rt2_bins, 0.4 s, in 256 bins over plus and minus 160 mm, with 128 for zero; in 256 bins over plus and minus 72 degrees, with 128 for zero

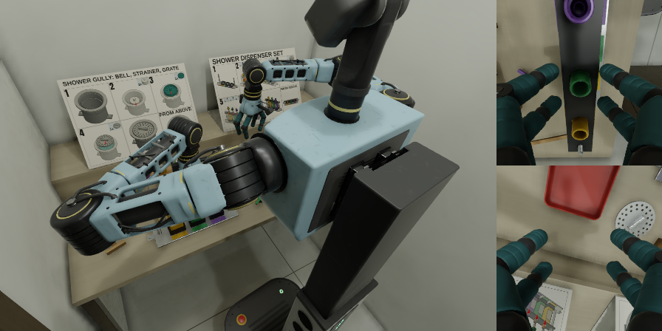R 454 -79 214, -1 0 -100, -23 97 0, 57, tips 19 -37 131, 19 37 131, -19 37 131, -19 -37 131. L 338 214 153, 0 0 -100, -99 11 0, 37, tips 19 26 131, 19 -26 131, -19 -26 131, -19 27 131. Base. Camera -215 423 778, 60 -45 -66, -56 -83 6

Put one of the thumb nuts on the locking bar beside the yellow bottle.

0 128 128 128 128 128 128 123 128 128 128 128 128 128 128 128 128 128 128 128 185 139 141 126 129 80 172 128 131 129 128 124 130 128 124 130 128 132 129 128 128 128
